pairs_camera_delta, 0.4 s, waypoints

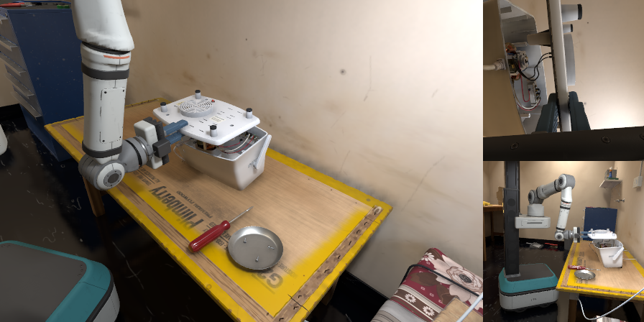R -152 -85 738, 62 -46 64, -1 -82 -58, 14. Base. Camera 528, 4 -85 -52

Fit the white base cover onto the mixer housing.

position x=+27 y=-13 z=+19 rotation rx=+0.4 ry=+0.0 rz=+0.2 grip=-14 | base forward=+0 left=+0 turn_left=+0.0
